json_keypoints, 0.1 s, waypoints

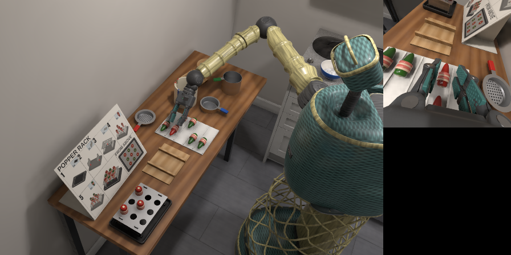R 690 -297 79, 37 64 -67, 87 -49 1, 38. Base. Camera 717 1006 1464, -6 -67 -74, -100 1 6
{"arm": {"points": [645.6, -373.9, 159.4, 664.7, -282.5, 78.7, 715.1, -311.0, 79.1]}, "base": [0.0, 0.0, 0.000]}

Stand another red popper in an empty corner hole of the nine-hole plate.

{"arm": {"points": [644.7, -373.9, 157.1, 663.8, -282.4, 76.5, 714.0, -311.1, 76.6]}, "base": [-0.2, 0.0, 0.001]}
